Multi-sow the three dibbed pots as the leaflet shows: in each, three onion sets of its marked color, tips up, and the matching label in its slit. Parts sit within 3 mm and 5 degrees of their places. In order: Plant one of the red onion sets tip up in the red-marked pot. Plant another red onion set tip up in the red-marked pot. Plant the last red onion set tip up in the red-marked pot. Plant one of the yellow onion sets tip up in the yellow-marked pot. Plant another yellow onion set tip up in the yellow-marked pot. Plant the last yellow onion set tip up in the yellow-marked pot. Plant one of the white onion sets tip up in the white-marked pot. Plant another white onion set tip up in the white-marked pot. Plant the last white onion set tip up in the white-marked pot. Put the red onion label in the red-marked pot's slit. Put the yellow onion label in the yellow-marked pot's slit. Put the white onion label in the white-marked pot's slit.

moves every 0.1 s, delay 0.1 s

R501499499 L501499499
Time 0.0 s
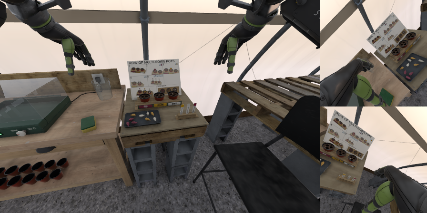C536 R562529357500600499506501600096t515488623i521606624m504606625r487607622l472604602e602520282 L427529356501600500493501400096t515512623i521394624m504394625r487393622l472396602e389528285

Rm500498500
Ri498500500m500481499r500489501l500498501
Ri496500500m500456485r500458494l502476507
R500499498i495500500m502444462r502436467l506446496
Rm502457456r503448447l507438468
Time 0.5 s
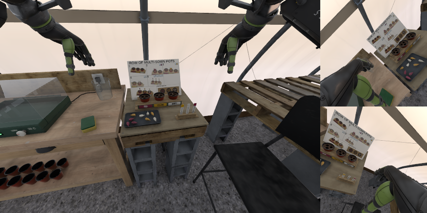C536 R563529357500600499506501600087t515488623i518605624m504574618r487579621l473591608e602520282 L427529356501600500493500400096t515512623i521394624m504394625r487393622l472396602e389528285

Ri498500500m502481468r502476454l504461454
Rm501495486r501496475l502487462
Rm500499493r500500493l500501484
Rm500500495l501500495
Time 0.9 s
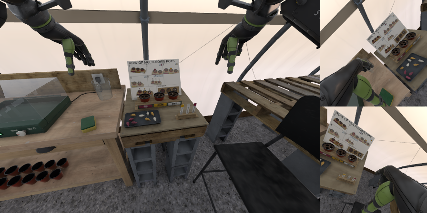C536 R562529357500600499506501600071t515488623i516605624m506544579r490540570l478539566e602520282 L427529356501600500493500400096t515512623i521394624m504394625r487393622l472396602e389528285

Rr500500498 Lm500502500
Rl501500498 Li498500500m500519499r500511501l500502501
Li496500500m500544485r500542494l502524507
Rl500500499 Li495500500m501556462r502564467l506554496
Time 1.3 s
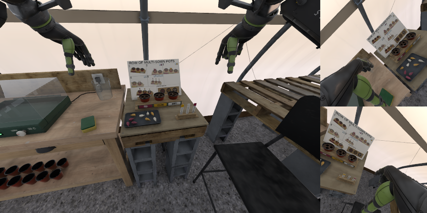C536 R562529357500600499506501600072t515488623i516605624m506544574r490540566l479539560e602520282 L427529356501600500493500400096t515512623i520394624m504405625r487399622l472397603e389528285

Lm502543456r503553448l507562468
Li498500500m502519468r502525453l504539454
Ll501512464
Lm501501494l500500483
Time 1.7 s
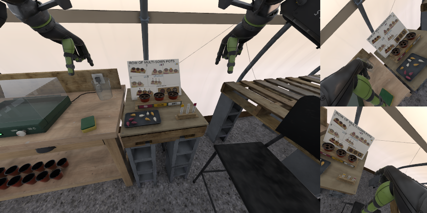C536 R562529357500600499506501600072t515488623i516605624m506544574r490540566l479539560e602520282 L427529356501600500493500400071t515512623i516396624m506456580r490460571l478462570e389528285

Lm500500495r500499497
R500499499 Lr500500498
R498500499500500502500 Ll501500498
R494502500500500505500
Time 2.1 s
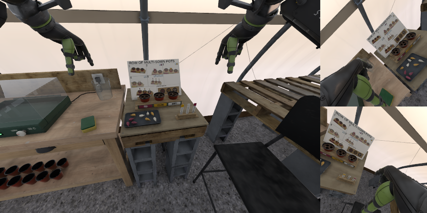C536 R562529357499600499506501600072t515488623i516605624m506544574r490540566l479539560e602520282 L427529356501600500493500400072t515512623i516395624m506456575r490460566l478462561e389528285

R489503501500500509500
R485504501500500513500e503504500
R481505500499500516500e505504498
R477504499498500519500e505506500 L500498498
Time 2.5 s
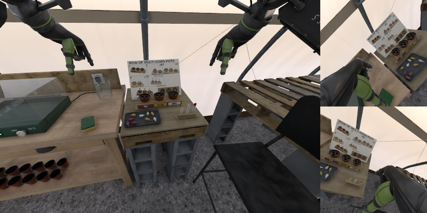C536 R556531358484599499506502600072t515488623i516605624m506544574r490540566l479539560e603521283 L427529356501600500493500400072t515512623i516395624m506456574r490460566l479461560e389528285

R473503498497500523500e506509501
R470501497496501528500e507511500
R469498496493503531500e507512500
R468494495490504534500e507513500
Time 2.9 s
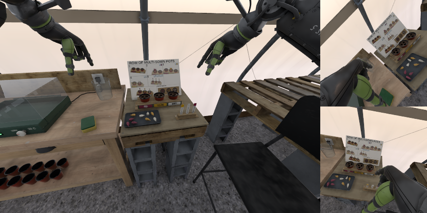C536 R544532358455589496505508600072t515488623i516605624m506544574r490540566l479539560e605525282 L427529356501600500493500400072t515512623i516395624m506456574r490460566l479461560e389528285

R469488494488505538500e509513499
R472482494484507541500e510515498
R477475494481508544500e510514498
R483468496477508546500e510514496
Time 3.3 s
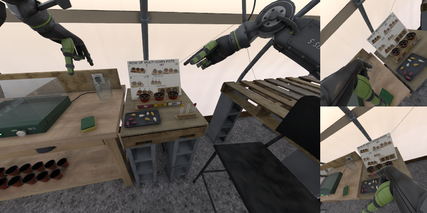C536 R529526356415551488504528596072t515488623i516605624m506544574r490540566l479539560e609530282 L427529356501600500493500400072t515512623i516395624m506456574r490460566l479461560e389528285

R492461498473508548500e510512494
R501456500470509550500e511511492
R510453502466509551500e511509491
R520453504463507552500e510506491
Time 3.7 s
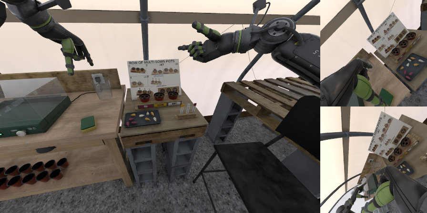C536 R525504356405469499479562576072t515488623i516605624m506544574r490540566l479539560e613535280 L427529356501600500493500400072t515512623i516395624m506456574r490460566l479461560e389528285

R529457508461505554500e510505490
R537466511459504555500e510504489
R543477515458503555500
R548486515459503555500
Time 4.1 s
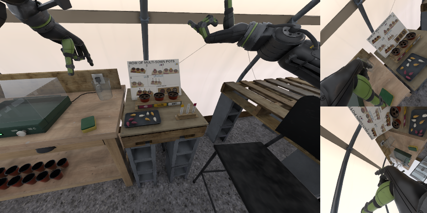C536 R541486362456420541431560540072t515488623i516605624m506544574r490540566l479539560e617537275 L427529356501600500493500400072t515512623i516395624m506456574r490460566l479461560e389528285

R550493513462504553500
R551496509467506550500
R550499503472508545500e507500488
R547503496474510540500e506499488
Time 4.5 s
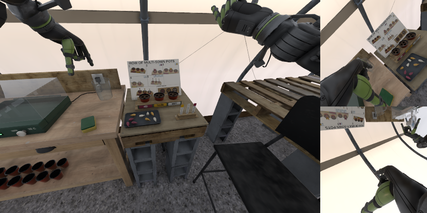C536 R562484369511438578405515526072t515488623i516605624m506544574r490540566l479539560e621536269 L427529356501600500493500400072t515512623i516395624m506456574r490460566l479461560e389528285

R543508491475511537500
R537514486476511534500
R530521482475510531500
R524527477474509529500
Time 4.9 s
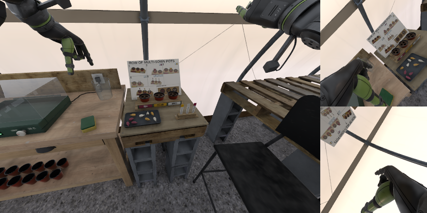C536 R583491365549494587415471545072t515488623i516605624m506544574r490540566l479539560e624535264 L427528356501600500493500400072t515512623i516395624m506456574r490460566l479461560e389528285

R518531474474508527500
R513535472473508527500
R507538470472507528500
R502539469472507527500
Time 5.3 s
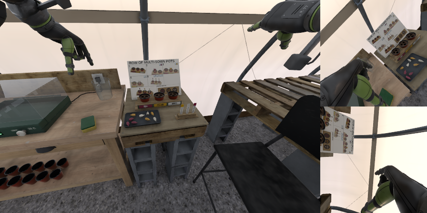C536 R590508354549548573437462567072t515488623i516605624m506544574r490540566l479539560e626534259 L427528356501600500493500400072t515512623i516395624m506456574r490460566l479461560e389528285

R500537469473507526500
R497533469474506524500
R495527469476506522500
R494522470478506519500
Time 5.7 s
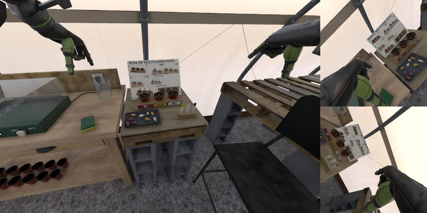C536 R588525339529586543457472586072t515488623i516605624m506544574r490540566l479539560e627535256 L427528356501600500493500400072t515512623i516395624m506456574r490460566l479461560e389528285

R494518472480505516500
R494514474482504513500
R495511477484503511500
R496508480487503509500
